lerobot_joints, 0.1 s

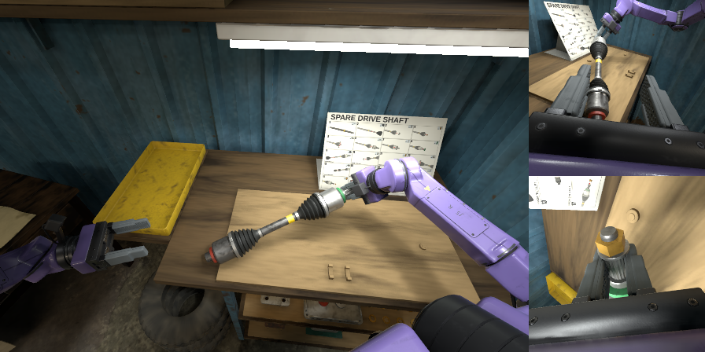R joints 148 118 31 114 46 74 71, 477 -481 143, 54 7 -84, -83 -9 -55, 23. L joints 103 47 43 88 51 -84 73, 492 107 242, -16 -99 0, -99 16 -2, 62. Torso joints 837. Base. Head -23 45. Camera 127 -37 716, 65 -28 -71, -40 -92 0
{"right_j1.pos": 148.3, "right_j2.pos": 117.8, "right_j3.pos": 31.3, "right_j4.pos": 113.6, "right_j5.pos": 46.4, "right_j6.pos": 73.7, "right_j7.pos": 70.6, "right_grip.pos": 25, "left_j1.pos": 102.5, "left_j2.pos": 46.9, "left_j3.pos": 43.2, "left_j4.pos": 88.4, "left_j5.pos": 51.5, "left_j6.pos": -83.5, "left_j7.pos": 73.4, "left_grip.pos": 66, "t1.pos": 837.2, "forward.pos": 0.0, "left.pos": 0.0, "turn_left.pos": 0.0, "pan.pos": -23.4, "tilt.pos": 45.0}

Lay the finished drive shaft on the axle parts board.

{"right_j1.pos": 149.5, "right_j2.pos": 121.2, "right_j3.pos": 28.8, "right_j4.pos": 109.3, "right_j5.pos": 50.9, "right_j6.pos": 69.4, "right_j7.pos": 66.9, "right_grip.pos": 0, "left_j1.pos": 102.5, "left_j2.pos": 47.3, "left_j3.pos": 43.1, "left_j4.pos": 88.6, "left_j5.pos": 51.4, "left_j6.pos": -83.9, "left_j7.pos": 73.4, "left_grip.pos": 66, "t1.pos": 837.8, "forward.pos": 0.0, "left.pos": 0.0, "turn_left.pos": 0.0, "pan.pos": -23.3, "tilt.pos": 45.0}
